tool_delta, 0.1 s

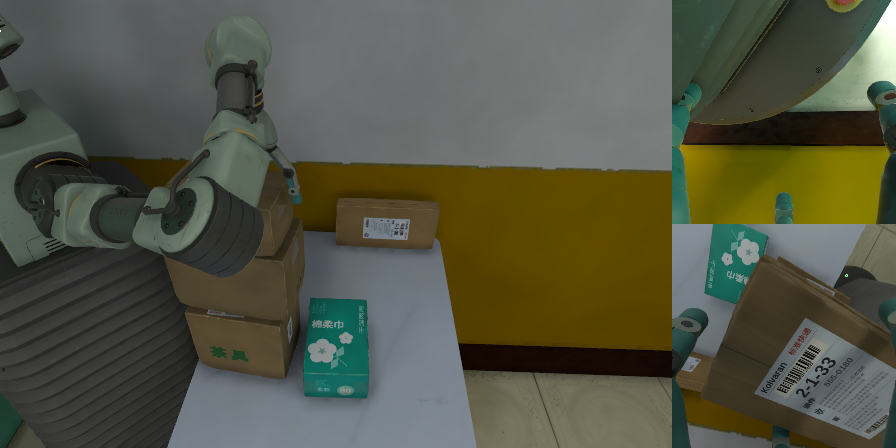R -140 431 641, -2 100 0, -98 -1 21, 142, tips 0 -76 148, 78 42 143, -76 40 144. L -724 1220 919, 9 99 8, -91 11 -41, 142, tips 0 82 147, 71 -41 147, -71 -41 147. Camera 1598, 0 62 79, 100 -1 0

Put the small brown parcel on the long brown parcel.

R500500497t500472484i517513486m481515485 L500500500500500500500
